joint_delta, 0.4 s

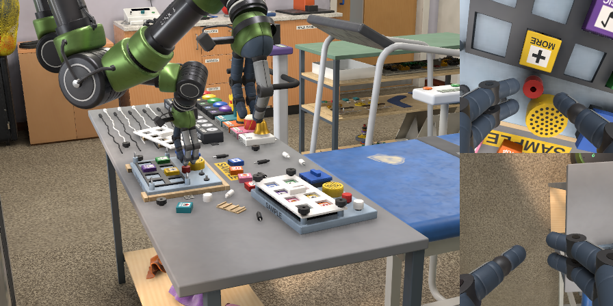R joints 41 10 121 -28 -100 -146, 378 -548 1151, 0 0 -100, -4 100 0, 20, tips 0 -19 145, 12 18 147, -12 18 147. L joints -24 2 81 -33 -106 -57, 422 129 865, 0 0 -100, -20 98 0, 33, tips 0 26 146, 12 -25 147, -12 -24 147. Torso joints 799. Base. Camera 48 -1457 1387, 29 91 -30, 95 -31 -3

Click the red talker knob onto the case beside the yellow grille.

R500500500500500500501t500500500i500500500m500500500 L509494487515539496494t500497500i500502500m500502500 B500500500
